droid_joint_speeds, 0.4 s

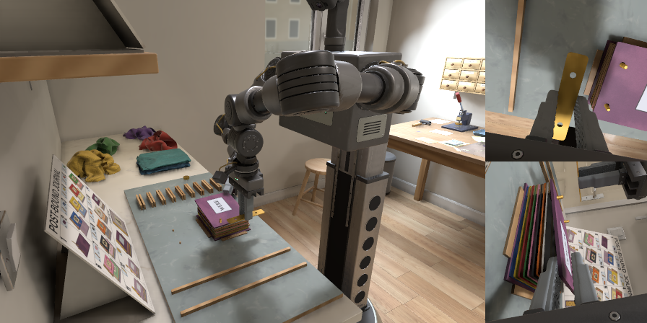R joints 26 46 -89 121 31 -9 116, 408 -66 896, 62 78 -9, 0 12 99, 14. L joints 100 18 -111 117 -70 0 7, 441 131 931, 0 0 -100, 0 -100 0, 21. Torso joints 761. Base. Camera 790 785 1371, -43 -83 -36, -88 47 -1

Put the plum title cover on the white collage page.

[-0.02, 0.05, 0.00, 0.02, 0.01, 0.04, 0.00, 0.87, -0.02, -0.07, 0.01, -0.06, 0.00, -0.01, 0.02, 1.00, 0.000, 0.000, 0.000, 0.000]
